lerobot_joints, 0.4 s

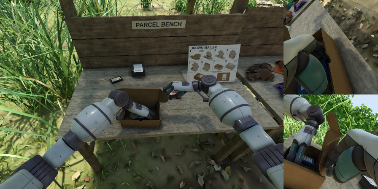R joints 42 34 -32 72 114 -70 -81, 699 -155 139, 5 58 -81, 13 81 58, 0, tips 21 49 152, 30 64 154, 6 65 154. L joints 36 24 -42 92 61 -68 -53, 606 3 22, 11 -1 -99, -6 100 -1, 94, tips 20 1 153, 30 -114 154, 6 -114 154. Torso joints 564. Base. Head 0 46. Camera 112 0 766, 70 0 -72, 0 -100 0
{"right_j1.pos": 41.9, "right_j2.pos": 33.7, "right_j3.pos": -31.8, "right_j4.pos": 71.7, "right_j5.pos": 114.4, "right_j6.pos": -70.1, "right_j7.pos": -80.8, "right_grip.pos": 0, "right_thumb_x.pos": 20.8, "right_thumb_y.pos": 49.3, "right_thumb_z.pos": 152.3, "right_index_x.pos": 29.7, "right_index_y.pos": 63.8, "right_index_z.pos": 154.1, "right_middle_x.pos": 6.4, "right_middle_y.pos": 64.6, "right_middle_z.pos": 153.9, "left_j1.pos": 35.9, "left_j2.pos": 23.9, "left_j3.pos": -42.2, "left_j4.pos": 91.6, "left_j5.pos": 60.9, "left_j6.pos": -68.2, "left_j7.pos": -52.5, "left_grip.pos": 79, "left_thumb_x.pos": 20.5, "left_thumb_y.pos": 0.6, "left_thumb_z.pos": 153.1, "left_index_x.pos": 29.5, "left_index_y.pos": -113.7, "left_index_z.pos": 154.4, "left_middle_x.pos": 5.7, "left_middle_y.pos": -113.9, "left_middle_z.pos": 154.4, "t1.pos": 564.1, "forward.pos": 0.0, "left.pos": 0.0, "turn_left.pos": 0.0, "pan.pos": 0.0, "tilt.pos": 45.8}

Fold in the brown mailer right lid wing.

{"right_j1.pos": 33.1, "right_j2.pos": 32.2, "right_j3.pos": -26.9, "right_j4.pos": 79.5, "right_j5.pos": 118.0, "right_j6.pos": -61.0, "right_j7.pos": -83.8, "right_grip.pos": 0, "right_thumb_x.pos": 21.8, "right_thumb_y.pos": 51.4, "right_thumb_z.pos": 151.7, "right_index_x.pos": 29.6, "right_index_y.pos": 62.1, "right_index_z.pos": 153.5, "right_middle_x.pos": 6.4, "right_middle_y.pos": 64.8, "right_middle_z.pos": 154.0, "left_j1.pos": 35.6, "left_j2.pos": 23.7, "left_j3.pos": -42.3, "left_j4.pos": 90.4, "left_j5.pos": 60.8, "left_j6.pos": -67.3, "left_j7.pos": -53.7, "left_grip.pos": 76, "left_thumb_x.pos": 21.1, "left_thumb_y.pos": -2.5, "left_thumb_z.pos": 153.7, "left_index_x.pos": 30.1, "left_index_y.pos": -113.8, "left_index_z.pos": 154.6, "left_middle_x.pos": 5.7, "left_middle_y.pos": -113.3, "left_middle_z.pos": 155.0, "t1.pos": 563.0, "forward.pos": 0.1, "left.pos": 0.0, "turn_left.pos": 0.0, "pan.pos": -0.1, "tilt.pos": 45.8}
